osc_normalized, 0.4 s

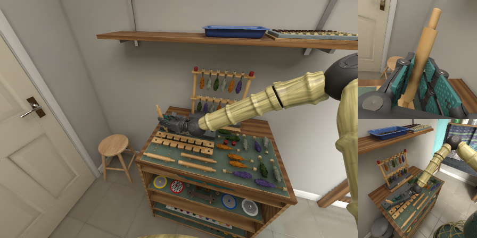R 731 240 168, 44 86 -26, 90 -43 9, 20. Camera 135 18 646, 78 17 -60, 21 -98 0

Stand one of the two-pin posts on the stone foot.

[0.208, 0.020, 0.020, 0.246, -0.112, -0.373, 0.82]
